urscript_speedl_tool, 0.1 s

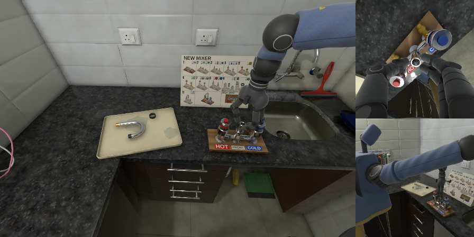R 284 477 472, 0 100 0, 60 0 -80, 26, tips 0 -25 176, 15 24 178, -15 23 178. Base. Head -6 44. Camera 618, 0 70 72, 100 0 0

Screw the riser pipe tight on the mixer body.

speedl(in_tool([0.000, 0.000, 0.000, 0.00, -0.01, -1.83]), a=5)
rq_move(212)
set_thumb([0.000, 0.000, 0.000])
set_index([0.000, 0.000, 0.000])
set_middle([0.000, 0.000, 0.000])
set_base([0.000, 0.000, 0.00])
set_head([0.00, 0.00])
